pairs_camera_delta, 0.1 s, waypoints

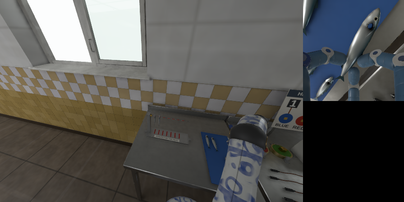R 570 319 691, -4 83 55, 98 14 -15, 17, tips 0 -20 132, 12 8 131, -13 8 131. Base. Camera 1578, 0 -84 -54

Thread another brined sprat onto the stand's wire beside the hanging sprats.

position x=-37 y=-37 z=-2 rotation rx=+6.4 ry=-19.1 rz=+4.2 grip=-14 thumb thumb_x=+0 thumb_y=+5 thumb_z=-2 index index_x=-1 index_y=-6 index_z=-3 middle middle_x=+2 middle_y=-4 middle_z=-2 | base forward=+0 left=+0 turn_left=+0.0
